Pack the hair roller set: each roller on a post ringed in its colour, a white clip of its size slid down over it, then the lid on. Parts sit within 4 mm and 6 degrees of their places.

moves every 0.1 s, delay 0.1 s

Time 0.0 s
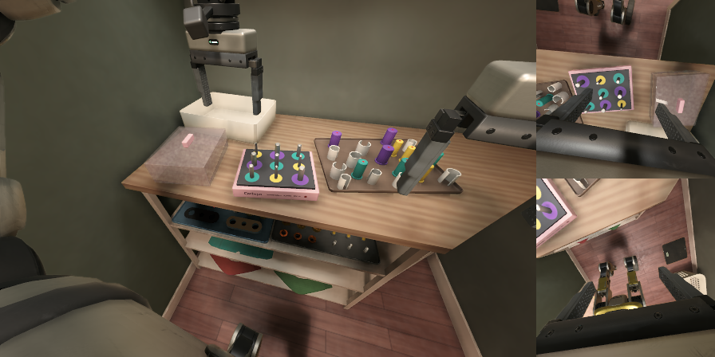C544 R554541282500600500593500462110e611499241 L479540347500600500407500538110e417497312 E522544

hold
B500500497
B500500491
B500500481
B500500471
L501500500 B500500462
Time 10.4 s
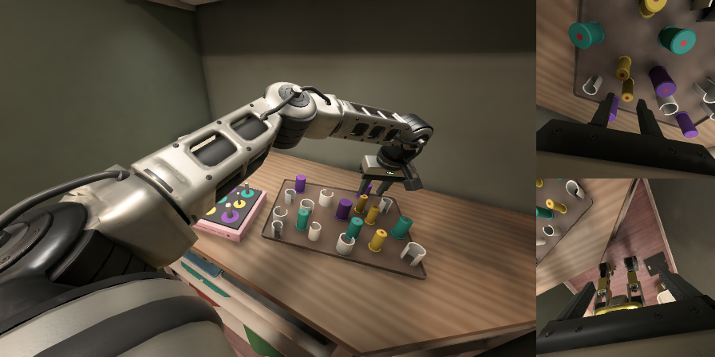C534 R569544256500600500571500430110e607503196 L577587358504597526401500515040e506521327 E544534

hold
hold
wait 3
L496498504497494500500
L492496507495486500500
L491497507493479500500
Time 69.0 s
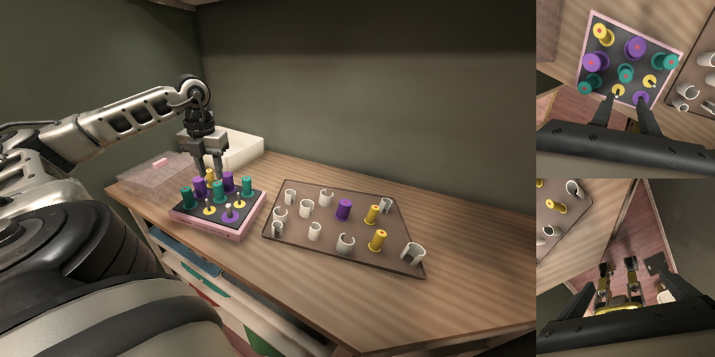C534 R569545256500600500571500430110e607503196 L465570356501600505597500477040e404535319 E544534

L553506496503505499500
L553506497503505498500
L553506497503505498500
L553506496503505499500
L553506496503505499500e542496523
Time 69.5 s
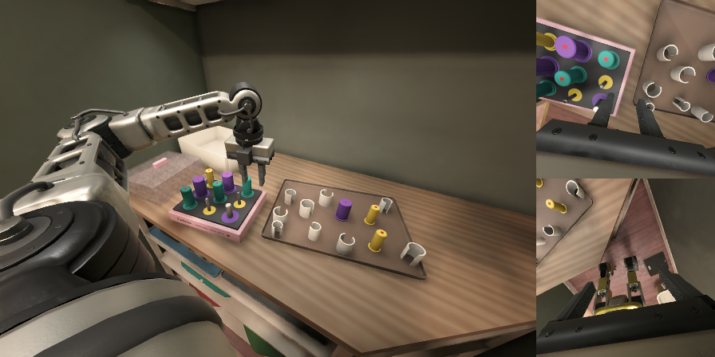C534 R569545256500600500571500430110e607503196 L495574354503599510595500468040e424533334 E544534

L553506497503505498500e543496520
L553505497504505498500e544498517
L553506496503505498500e546500514
L553505497503505498500e548500511
L553505497503504498500e547499507
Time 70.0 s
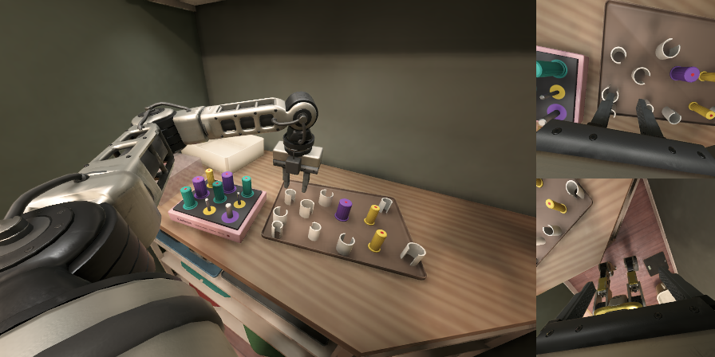C534 R569545256500600500571500430110e607503196 L524578352507599515591500459040e449533343 E544534

L553506496503505498500
L553506496503505498500
L554505496503505498500
L553506497504505498500
L553506497503504498500
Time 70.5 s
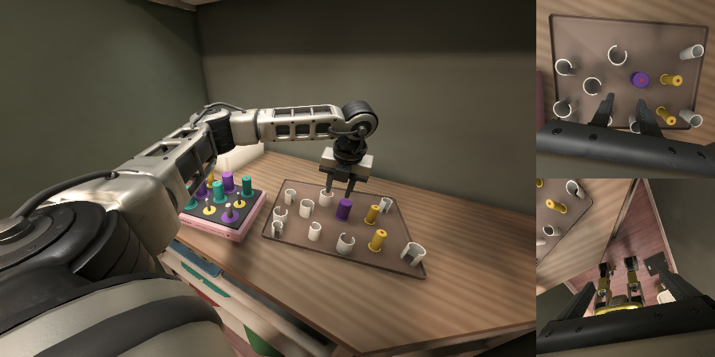C534 R569544256500600500571500430110e607503196 L554580349511597520587500451040e476533342 E544534

L552507496502503499500
L547509497502502499500
L539512497
L526512499
L512511500
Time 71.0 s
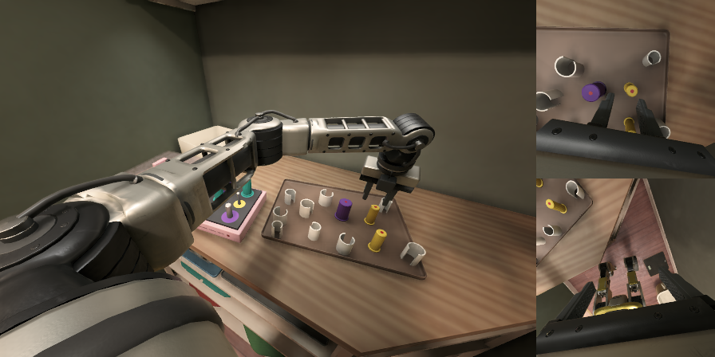C534 R569545256500600500571500430110e607503196 L576585347513597522586500448040e495534335 E544534

L504507501500501499500
L501503501
hold
hold
hold
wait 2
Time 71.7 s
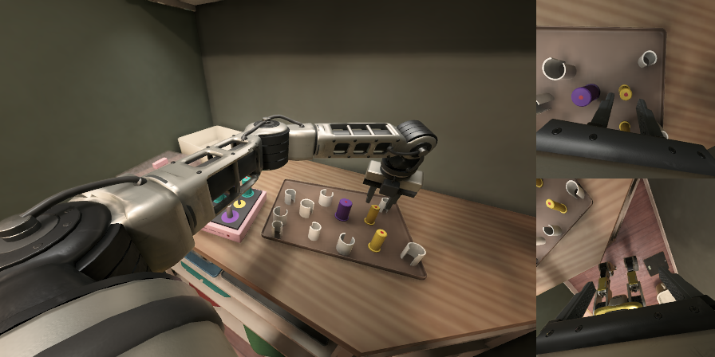C534 R569545256500600500571500430110e607503196 L578587347514597522585500448040e498536334 E544534

L500507502
L501516503500499500500
L502522504
L503522505
L503517505
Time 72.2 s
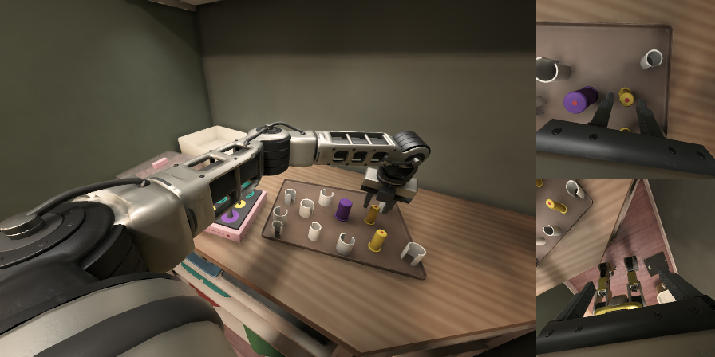C534 R569545256500600500571500430110e607503196 L579596349513597522586500448040e499540333 E544534

L502511502
L501505501
hold
hold
L499500500500500500482
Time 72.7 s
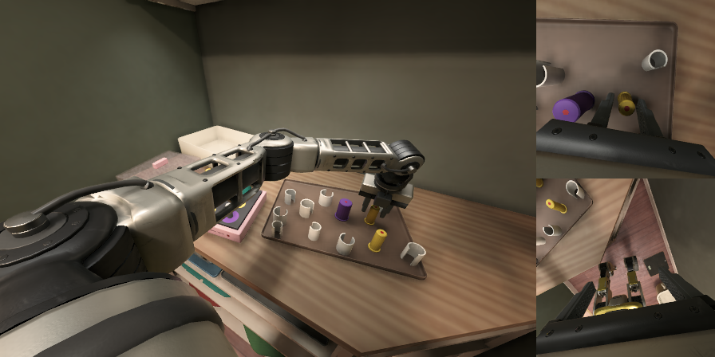C534 R569545256500600500571500430110e607503196 L579599350513597522586500448040e500541332 E544534

hold
L500500500
hold
L501499500
L500490500
L499478500
